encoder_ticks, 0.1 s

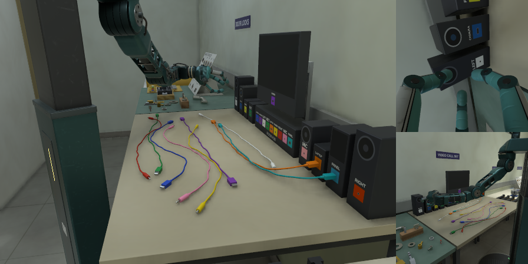R joints -41 50 41 -93 -91 -54, 681 216 993, 80 -36 -48, -4 76 -64, 38, tips 0 -27 153, 23 14 153, -23 14 153. Torso joints 645. Base. Camera -306 -849 1210, 58 75 -30, 79 -62 -3
1587,2612,2520,991,1013,1431,38,0,-27,153,23,14,153,-23,14,153,645,0,0,2048

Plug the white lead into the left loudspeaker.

1587,2629,2492,1034,953,1521,38,0,-27,153,24,13,153,-24,13,153,645,0,0,2048
